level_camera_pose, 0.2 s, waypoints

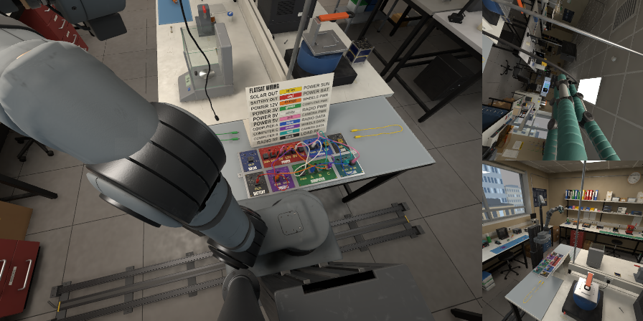R -47 79 371, 73 7 68, -57 -50 66, 15. Base. Camera 1708, 0 89 46, 100 0 0
R488520343573507568443450566015 B500500500

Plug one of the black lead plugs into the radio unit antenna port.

R488520343572508569443451565010 B500501500
